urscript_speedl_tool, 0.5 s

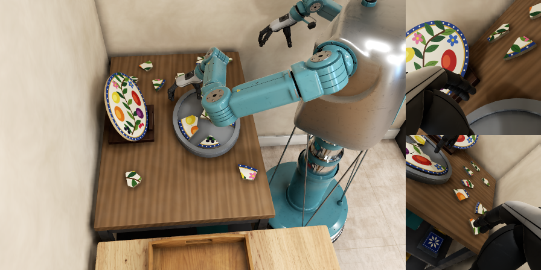R 315 953 1244, 0 100 0, -100 0 6, 96, tips 15 -12 123, 21 106 124, 4 106 125. L -51 1037 1017, -3 100 -3, 100 3 5, 88, tips 15 5 124, 24 -98 125, 6 -98 126. Base. Camera 1107, 1 78 62, 100 -2 0

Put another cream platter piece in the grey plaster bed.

speedl(in_tool([0.000, 0.000, 0.000, 0.00, 0.00, 0.00]), a=5) # right
rq_move(0) # right
set_thumb([0.000, 0.000, 0.000]) # right
set_index([0.000, 0.000, 0.000]) # right
set_middle([0.000, 0.000, 0.000]) # right
speedl(in_tool([0.237, -0.019, -0.001, -0.04, 0.03, 0.52]), a=5) # left
rq_move(20) # left
set_thumb([0.000, 0.000, 0.000]) # left
set_index([0.000, 0.000, 0.000]) # left
set_middle([0.000, 0.000, 0.000]) # left
set_base([0.000, 0.000, 0.000])
